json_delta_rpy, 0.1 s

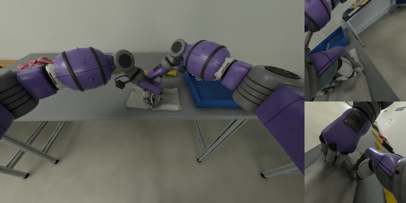R 617 -6 877, 0 2 -100, 0 100 2, 0, tips 16 36 125, 21 52 126, 4 49 127, -12 47 122. L 523 -3 877, 0 0 -100, 0 100 0, 1, tips 13 -35 125, 22 -51 126, 4 -50 126, -12 -47 122. Base. Head 0 46. Camera 186 0 1239, 70 0 -72, 0 -100 0

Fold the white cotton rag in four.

{"right": {"position": {"x": 0.1, "y": -0.2, "z": 6.0}}, "left": {"position": {"x": -0.1, "y": -0.2, "z": 5.5}, "grip": 0.00}}
